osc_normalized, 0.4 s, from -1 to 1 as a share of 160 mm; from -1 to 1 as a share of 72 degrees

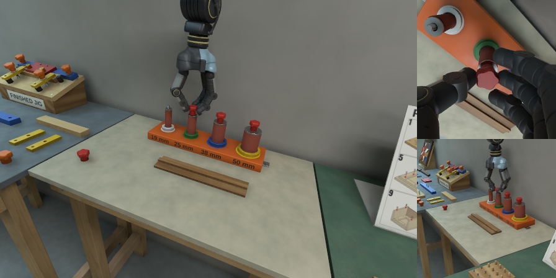R 685 -288 142, 0 0 -100, 42 -91 0, 24, tips 0 -23 175, 30 16 176, 0 24 179, -30 14 176. Camera 49 -370 384, 87 2 -49, 9 -99 12

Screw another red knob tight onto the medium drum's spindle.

[-0.002, 0.002, -0.002, 0.002, -0.006, -0.207, 0.68, 0.000, -0.065, 0.022, 0.000, 0.000, 0.000, 0.000, 0.071, 0.016, 0.000, 0.000, 0.000]
